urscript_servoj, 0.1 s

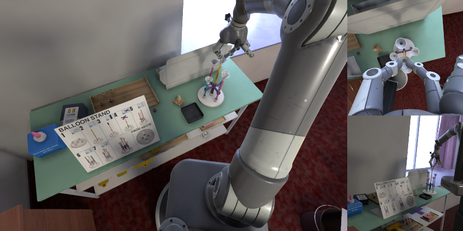R joints 13 32 16 88 -25 61 63, 701 -1 355, 16 3 -99, 28 -96 1, 8, tips 0 -19 176, 30 125 157, 0 12 178, -30 125 157. Torso joints 866. Camera 5 165 938, 48 6 -87, 12 -99 0
servoj([0.2184, 0.5558, 0.2793, 1.5338, -0.4295, 1.0658, 1.0916])
rq_move(242)
set_thumb([0.000, -0.019, 0.176])
set_index([0.030, 0.125, 0.157])
set_middle([0.000, 0.012, 0.178])
set_ring([-0.030, 0.125, 0.157])
set_torso([0.866])

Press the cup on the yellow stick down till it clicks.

rq_move(255)
set_thumb([0.000, -0.015, 0.176])
set_index([0.030, 0.124, 0.157])
set_middle([0.000, 0.007, 0.178])
set_ring([-0.030, 0.124, 0.157])
